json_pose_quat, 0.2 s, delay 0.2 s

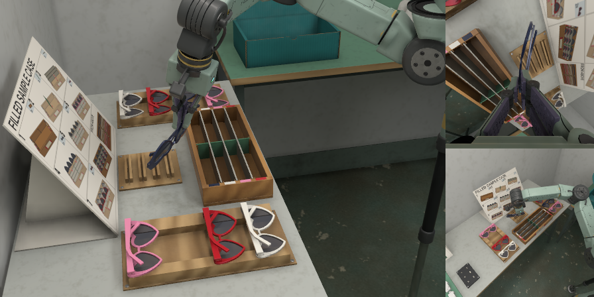R 753 182 153, 23 -21 -95, 93 -22 28, 4. Base. Camera 583 1171 693, 8 -85 -52, -100 -7 -3
{"arm": {"position": [0.753, 0.182, 0.153], "rotation": [0.157, 0.782, 0.602, 0.028], "gripper": 0.004}, "base": [0.000, 0.000, 0.000]}

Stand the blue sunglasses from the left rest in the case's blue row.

{"arm": {"position": [0.737, 0.170, 0.155], "rotation": [0.078, 0.705, 0.705, 0.020], "gripper": 0.000}}
